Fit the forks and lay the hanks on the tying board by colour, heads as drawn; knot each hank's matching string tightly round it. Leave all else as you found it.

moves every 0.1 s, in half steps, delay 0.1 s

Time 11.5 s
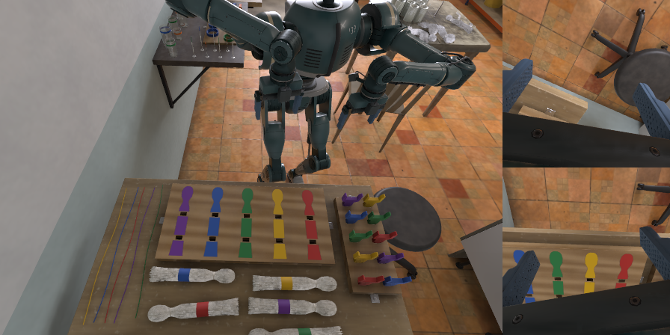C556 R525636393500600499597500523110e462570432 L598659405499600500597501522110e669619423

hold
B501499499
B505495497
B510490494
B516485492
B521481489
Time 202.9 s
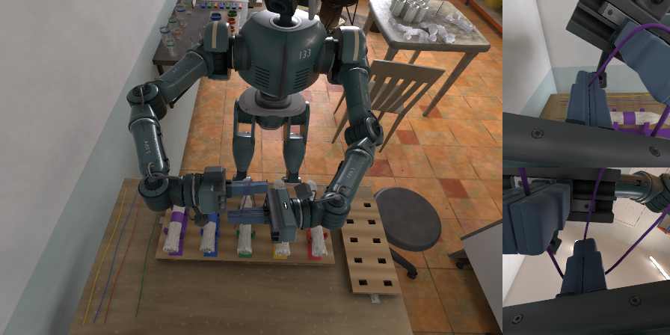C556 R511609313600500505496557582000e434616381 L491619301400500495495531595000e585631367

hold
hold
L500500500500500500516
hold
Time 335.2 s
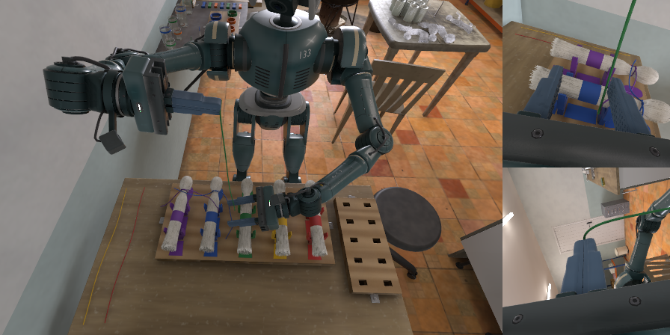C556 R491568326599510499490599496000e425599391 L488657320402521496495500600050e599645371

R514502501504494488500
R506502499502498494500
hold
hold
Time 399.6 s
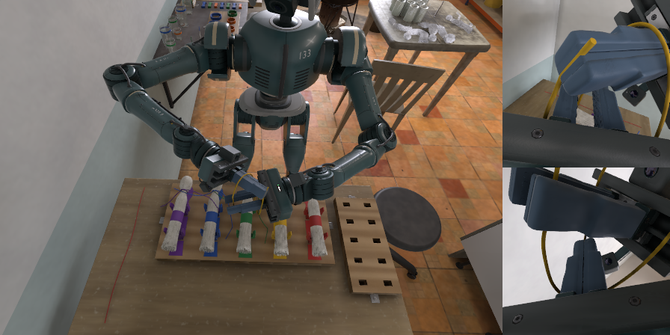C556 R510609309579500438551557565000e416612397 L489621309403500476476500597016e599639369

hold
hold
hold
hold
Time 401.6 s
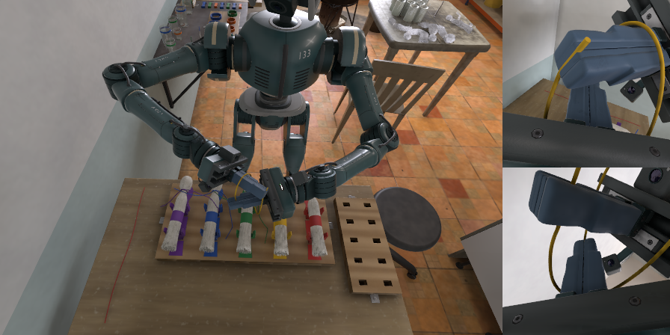C556 R510610309579502439549559564000e416611398 L492621310403500476476500597000e601639369

R502498501495490524500 L567492528
R498500499494488528500 L563496526
R499502502493484532500 L560496523
R500504507493484532500 L555498524498502499500
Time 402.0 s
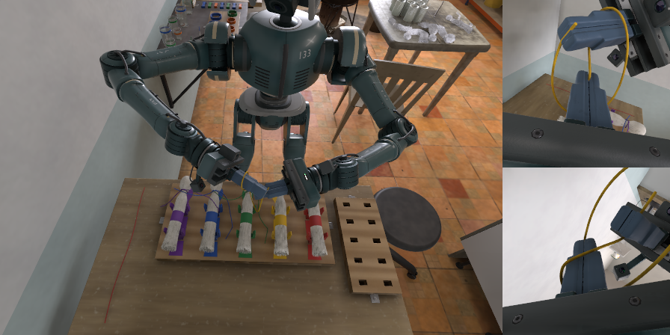C556 R510609309582514445531570565000e418602398 L506620316403500476476500597000e616639373

R499508512494484531500 L547498524497504498500
R499512517491482528500 L536502522492506491500
R499514517488478529500 L527506521487510485500
R499516522487478527500 L523506520482512481500
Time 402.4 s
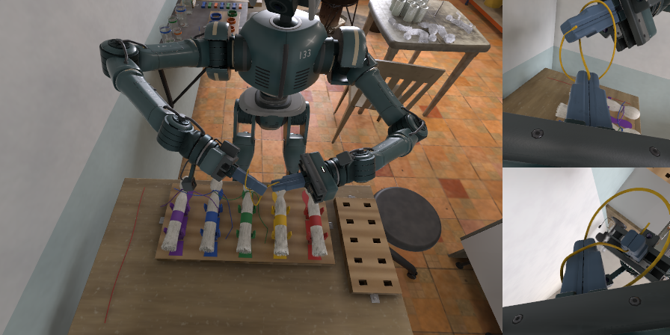C556 R510611312584530455506578562000e420595398 L516620321402504479479505598000e625639378

R501518526488478526500 L521508519481514483500
R501520528488476526500 L521508519481514483500
R499522527487476527500 L523510520482512481500
R498522529487478527500 L522510524480512480500
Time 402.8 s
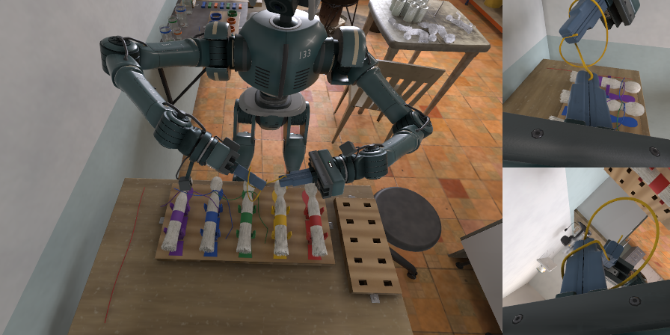C556 R510615317583543466480582553000e421593397 L520622325402514487490521597000e628637379

R500524533488478529500 L522512527480512480500
R502526534488478529500 L523516530482512481500
R503528535488478526500 L521518531482512481500
R505526534486476522500 L521518531482512484500
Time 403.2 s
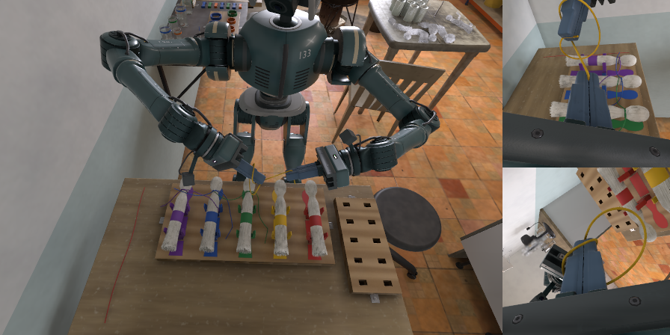C556 R510621324578557474455580540000e422590398 L525625331404527492502536593000e632634381

R503526532483472519500 L519516532484512488500
R504522531482472517500 L516516532486512489500
R504522531482472514500 L516518532486512492500
R507524530481470515500 L515518534486510492500
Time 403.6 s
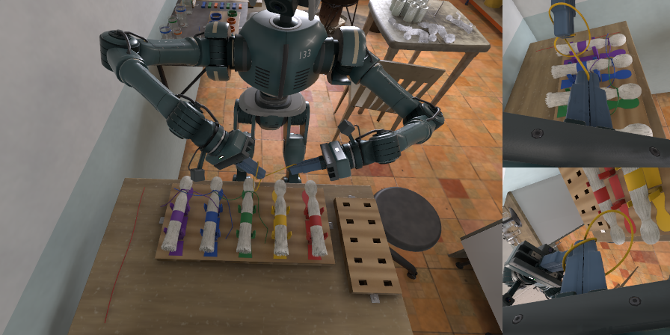C556 R511626331574565481438576520000e422590398 L529629338406535496514546588000e636633383

R507524530481470515500e500498500 L516520535486510492500
R507524533482470514500e500498500 L516522538486512489500
R506526535482472514500e499498502 L515522539486512489500
R507528533482472514500 L515524539484510491500
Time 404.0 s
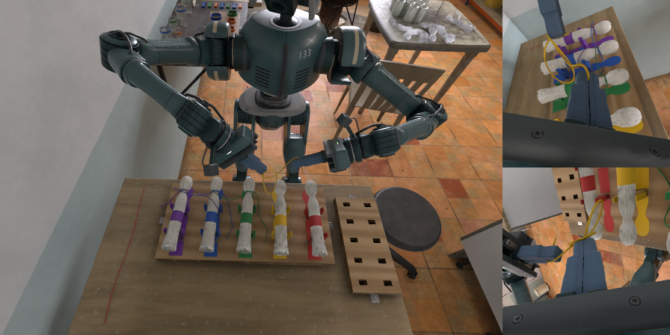C556 R513631338570571487428570494000e422590398 L532633345409541499524554581000e640633387

R507528533482470514500 L515524539486510492500
R507528533482470514500 L516524538486512492500
R507528530481470515500 L516524538487512490500
R508528529481472515500 L515524537486510489500
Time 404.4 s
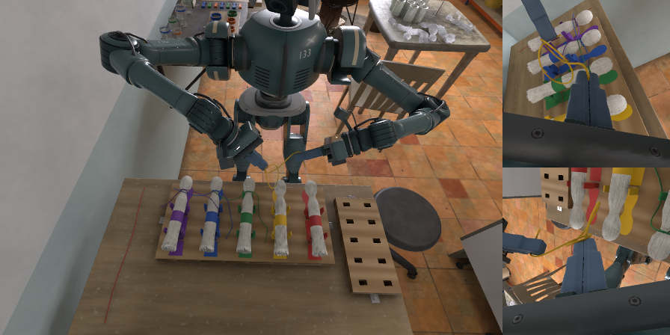C556 R514637345564576491426559469000e422590398 L536638354412547502534561572000e644634391

R507528528482472514500 L515524534484510491500
R505530526480470513500 L516526532486512492500
R506530525480470513500 L514526531487512490500
R506532525482470511500 L514526531487510490500
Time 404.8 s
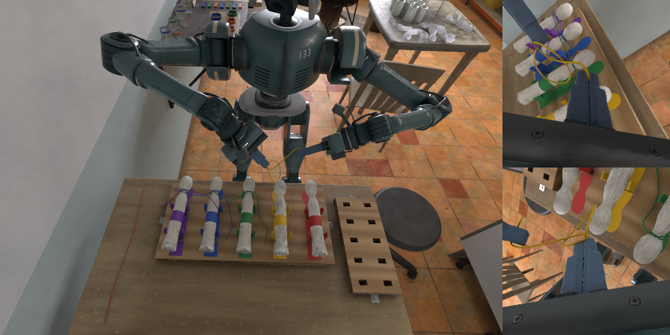C556 R515644350558581493429545445000e423590397 L539644361415553503543565562000e648634396

R508536526484470508500 L516528532488510493500
R506538525484468505500 L516530532489510494500
R507538523484466505500e503508492 L515532529489510494500
R505538519484466505500 L513532525489510494500
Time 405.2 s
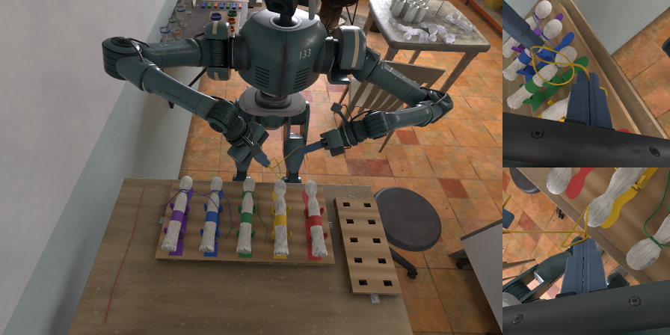C556 R517651356554584495442533425000e423592396 L542650368418558504551568553000e651634400

R507538518482468507500 L513532525489512494500
R505538516482468507500 L513532523488512493500
R506540515484466505500 L513532523489510492500
R505540514484466505500 L514532521490510493500e509496514
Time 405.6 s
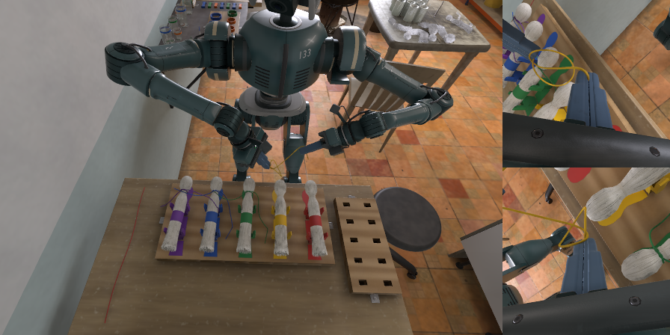C556 R518660359551586497461520410000e425594393 L545657373422562505558570542000e654634404

R505540514484468505500 L514532521489510494500e509496517
R506538515484468505500 L513530520489510494500e511496516
R506536515484470505500 L513530520489510494500
R504524508489480504500 L509518512
